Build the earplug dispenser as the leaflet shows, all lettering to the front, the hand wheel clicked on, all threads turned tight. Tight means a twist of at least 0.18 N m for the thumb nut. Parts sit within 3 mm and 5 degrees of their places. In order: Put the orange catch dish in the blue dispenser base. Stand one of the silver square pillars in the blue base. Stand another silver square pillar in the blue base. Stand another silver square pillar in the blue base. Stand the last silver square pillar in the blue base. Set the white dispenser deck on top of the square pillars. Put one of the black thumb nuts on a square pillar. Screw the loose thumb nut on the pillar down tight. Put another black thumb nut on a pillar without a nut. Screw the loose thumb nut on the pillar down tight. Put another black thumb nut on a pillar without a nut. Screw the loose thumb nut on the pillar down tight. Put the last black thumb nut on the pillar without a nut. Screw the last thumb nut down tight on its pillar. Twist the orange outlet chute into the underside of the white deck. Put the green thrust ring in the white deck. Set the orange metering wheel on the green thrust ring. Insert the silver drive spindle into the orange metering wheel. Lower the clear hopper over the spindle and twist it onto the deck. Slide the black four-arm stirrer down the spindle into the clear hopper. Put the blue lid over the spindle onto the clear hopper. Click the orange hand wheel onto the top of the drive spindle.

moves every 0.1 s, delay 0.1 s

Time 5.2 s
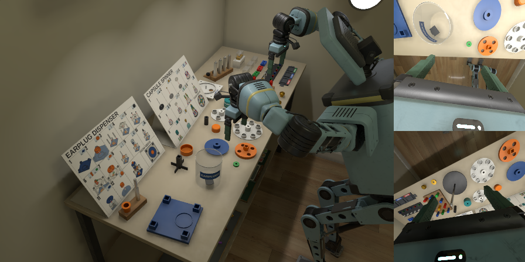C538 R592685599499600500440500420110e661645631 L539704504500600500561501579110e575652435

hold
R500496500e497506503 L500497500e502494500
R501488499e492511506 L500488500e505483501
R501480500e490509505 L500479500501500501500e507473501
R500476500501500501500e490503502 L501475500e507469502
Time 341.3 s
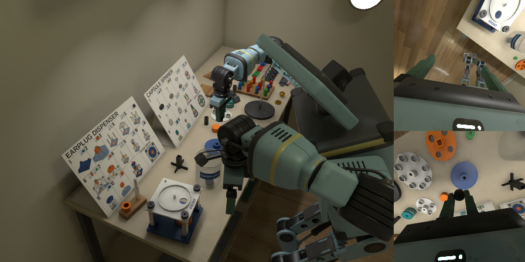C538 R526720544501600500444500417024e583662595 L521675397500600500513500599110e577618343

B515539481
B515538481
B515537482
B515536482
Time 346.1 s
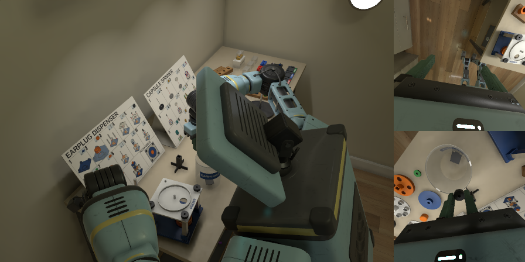C538 R502721498501600500423500436024e572662531 L457675359500600500540500592110e496618291

B503509496
B503508496
B503508496
B503507496
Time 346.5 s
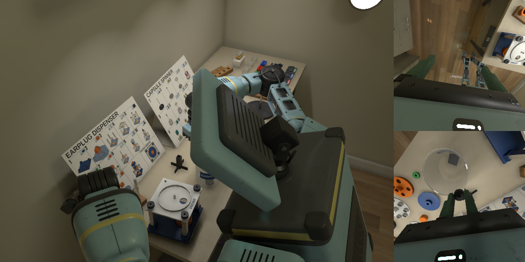C538 R501720496501600500422500437024e571662528 L454675357500600500541500591110e492618289

B503507497
B502506498
B502505498
B502504498
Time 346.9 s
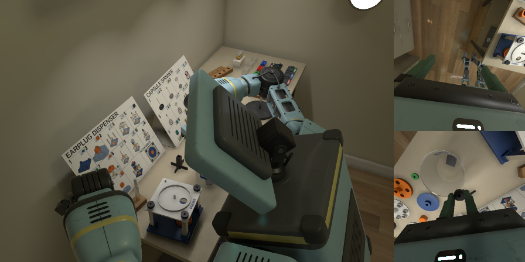C538 R500720495501600500422500437024e570662527 L452675356500600500542500591110e490618288

B502503498
B501503498
hold
hold
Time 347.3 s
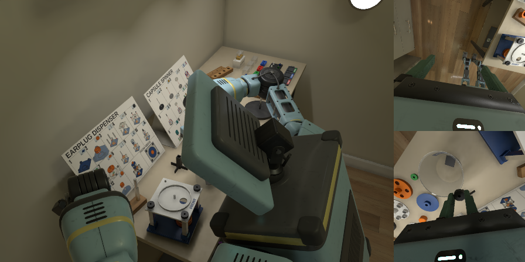C538 R500721494501600500422500438024e570662525 L451675356500600500542500591110e488618288

hold
hold
hold
hold
hold
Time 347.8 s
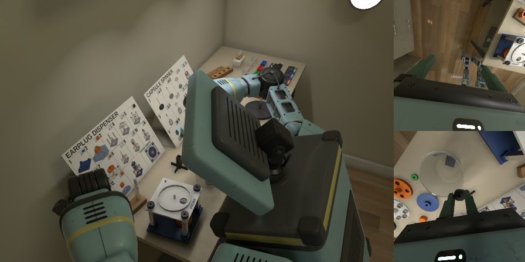C538 R500720494501600500422500438024e570662525 L451675356500600500542500591110e488618288

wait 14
R499500499
R495499494500499500500
R489498486500497500500
R481497476500495500500
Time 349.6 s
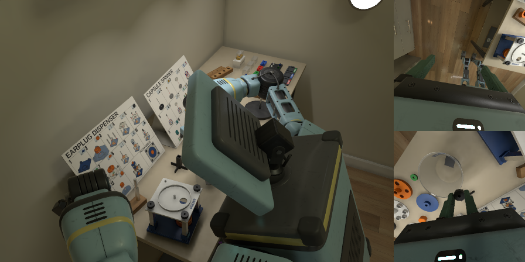C538 R498720492501600500422500437024e567661525 L451675356500600500542500591110e488618288

R474497468500493500500
R471496464500492500500e459491485
R471496464500492501500e460489482
R471495464500492501500
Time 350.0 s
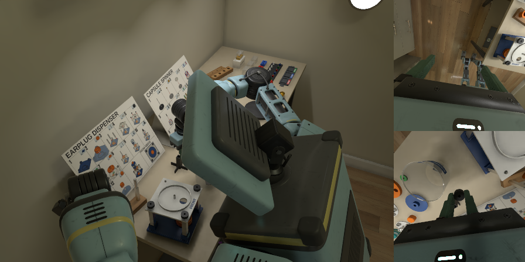C538 R489719481501600500428501430024e554659520 L451675356500600500542500591110e488618288

R472496464500492501500
R474497467500493500500
R477497471500494500500
R483497479499495501500
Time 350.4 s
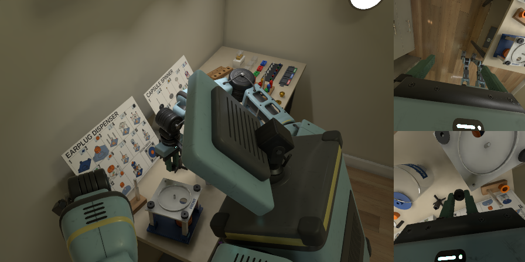C538 R476717464501600500438501422024e535656509 L451675356500600500542500591110e488618288

R489498487499497501500
R495499494
hold
hold
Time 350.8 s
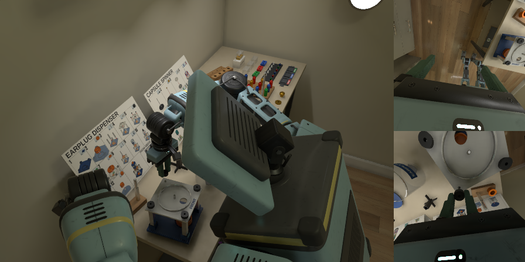C538 R472716458500600500441500420024e532656507 L451675356500600500542500591110e488618288

hold
R501508501
R501515502
R501517502
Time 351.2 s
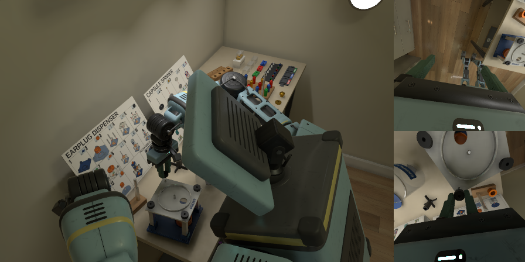C538 R472719459500600500440500420024e532657507 L451675356500600500542500591110e488618288

R500513501e499503499
R500507500501499500500
hold
hold
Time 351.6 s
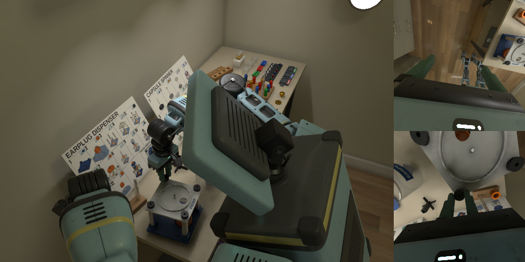C538 R472723459500600500441500419024e532658507 L451675356500600500542500591110e488618288

hold
R500501500
R500502500499501500500
R500503500
R500504500499501500500
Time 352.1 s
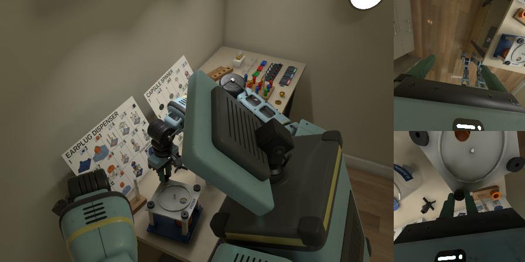C538 R472724459500600500440500420024e532659507 L451675356500600500542500591110e488618288

R500505500
R500500500
hold
hold
hold
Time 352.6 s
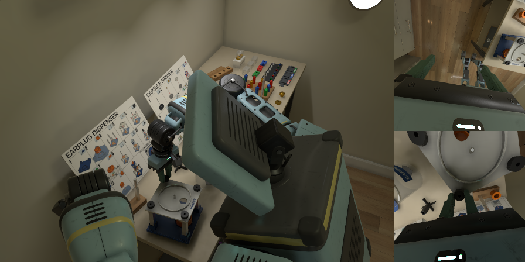C538 R472724459500600499440499420024e532659507 L451675356500600500542500591110e488618288

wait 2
R500500500500523500500
R500500500500546500500
R500500500500555500500e501492498
R500500500500555500500
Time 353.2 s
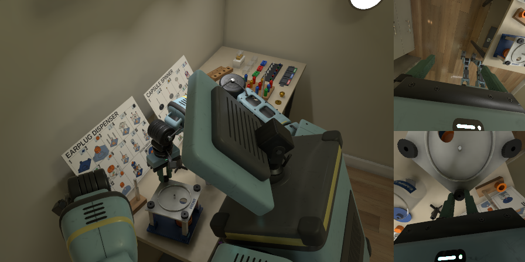C538 R472724459500600499417499444024e532659507 L451675356500600500542500591110e488618288

R500500500501555500500
R500500500501556500500
R500500500500556500500e500491497
R500500500500556500500
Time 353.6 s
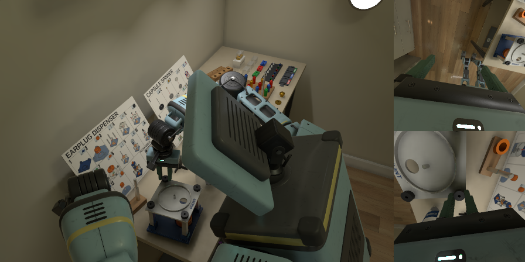C538 R472724459499600500403499523024e532656507 L451675356500600500542500591110e488618288

R500500500501556500500
R500500500501556500500
R500500501500555500500e500492497
R500500501500555500500
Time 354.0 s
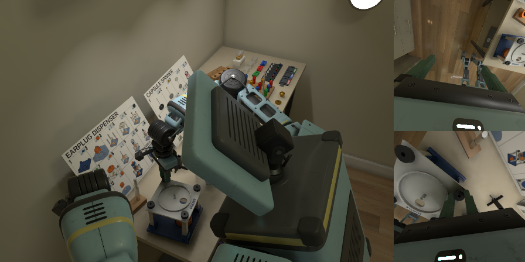C538 R472724459499600500461500592024e532652505 L451675356500600500542500591110e488618288

R500500500501556499500
R501500500501556499500e498490494
R501500501501556500500
R501500501501556500500
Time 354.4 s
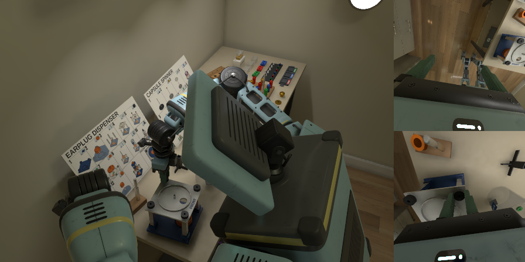C538 R472724459500600500532500595024e532649504 L451675356500600500542500591110e488618288

R500500501500556499500e500488494
R500500500500555499500
R501500500501556499500
R501500500501556499500
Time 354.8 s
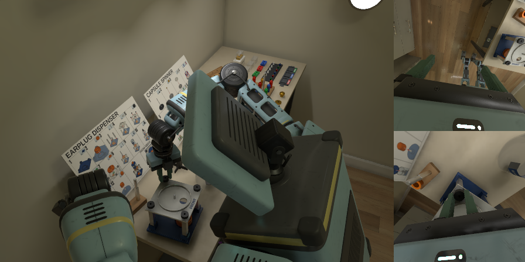C538 R472724459500600500595501531024e532643501 L451675356500600500542500591110e488618288

R501500500500556499500
R501500500500552499510e499488492
R501500500500533499500
R500499500500512500500
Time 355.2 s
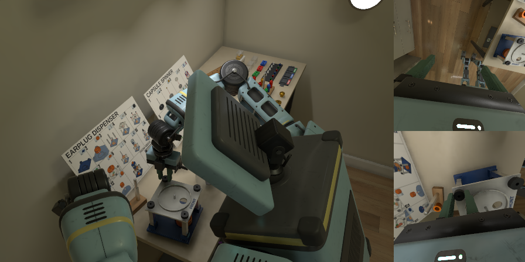C538 R472724459500600500592500461032e532640499 L451675356500600500542500591110e488618288

hold
R500500501500496500500
R500500500500477500500
R500500500500457500500
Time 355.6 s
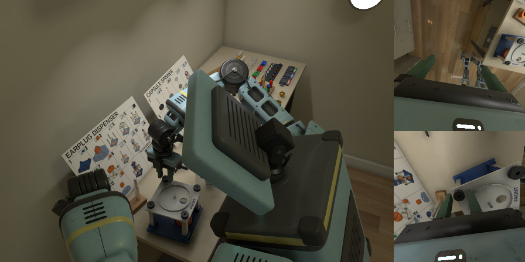C538 R473724459500600500588500453034e532639498 L451675356500600500542500591110e488618288

R500500500500448500500
R500501500500447500500
R500500500500446500500e500508504
R500500500500446500500
